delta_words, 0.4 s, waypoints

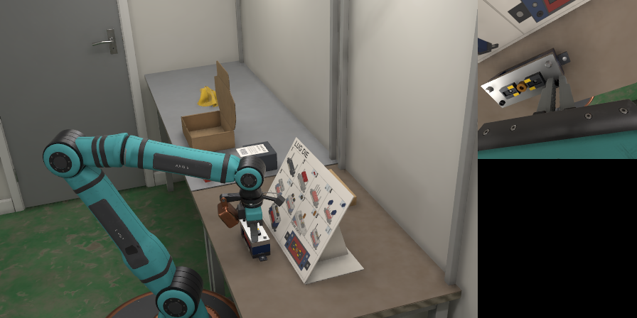R -19 1034 1483, 0 100 0, 9 0 -100, 8. Base. Camera 1108, -3 46 89, 100 6 0

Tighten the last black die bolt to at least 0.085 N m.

R up 1 open 15 B500500500
